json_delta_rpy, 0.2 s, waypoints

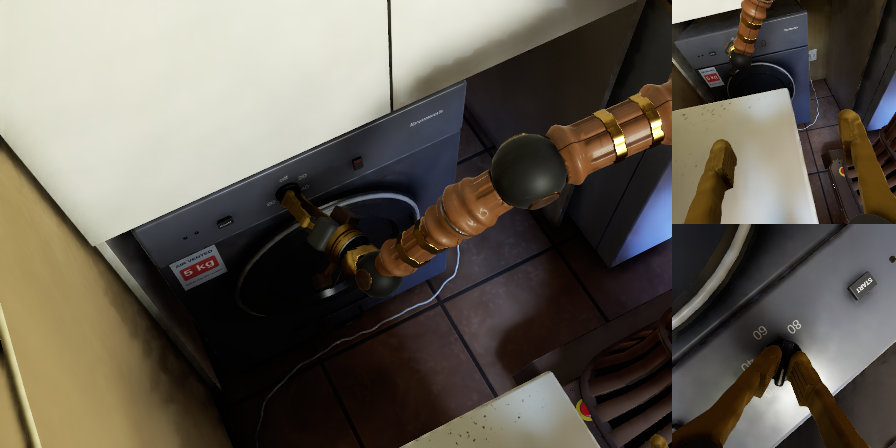R 608 -517 732, 27 -94 -20, 59 0 81, 8. L 435 78 875, -4 -89 -45, -100 1 7, 100. Camera 737 113 1851, -14 -44 -89, -90 43 -8

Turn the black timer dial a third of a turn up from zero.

{"right": {"position": {"x": -2.3, "y": 0.3, "z": -1.0}, "rotation": {"roll": 3.7, "pitch": -24.6, "yaw": -1.9}, "grip": 0.00}, "left": {"position": {"x": -0.4, "y": 0.1, "z": 0.2}, "rotation": {"roll": 0.0, "pitch": -0.1, "yaw": 0.1}}}
